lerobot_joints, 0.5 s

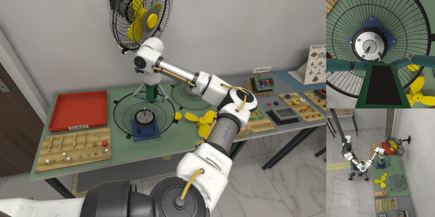R joints 88 44 -77 108 89 -101 130, 579 -188 993, 1 -1 -100, 39 -92 1, 26, tips 0 -19 165, 16 11 165, -17 10 165. Torso joints 347. Base. Camera -39 -154 1601, 69 -10 -72, -9 -99 6
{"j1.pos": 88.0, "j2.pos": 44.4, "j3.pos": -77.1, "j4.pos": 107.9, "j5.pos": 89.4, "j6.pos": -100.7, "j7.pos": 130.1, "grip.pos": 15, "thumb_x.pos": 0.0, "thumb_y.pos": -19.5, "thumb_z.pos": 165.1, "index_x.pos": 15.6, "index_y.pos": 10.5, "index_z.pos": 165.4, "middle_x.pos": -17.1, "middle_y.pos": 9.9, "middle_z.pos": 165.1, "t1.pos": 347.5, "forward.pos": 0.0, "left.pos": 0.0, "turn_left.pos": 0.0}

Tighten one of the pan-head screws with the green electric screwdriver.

{"j1.pos": 87.3, "j2.pos": 44.5, "j3.pos": -77.4, "j4.pos": 107.8, "j5.pos": 88.9, "j6.pos": -100.0, "j7.pos": 130.7, "grip.pos": 6, "thumb_x.pos": 0.0, "thumb_y.pos": 4.1, "thumb_z.pos": 150.3, "index_x.pos": -14.9, "index_y.pos": -3.9, "index_z.pos": 142.9, "middle_x.pos": 15.9, "middle_y.pos": -6.5, "middle_z.pos": 143.0, "t1.pos": 346.9, "forward.pos": -0.1, "left.pos": -0.2, "turn_left.pos": 0.0}
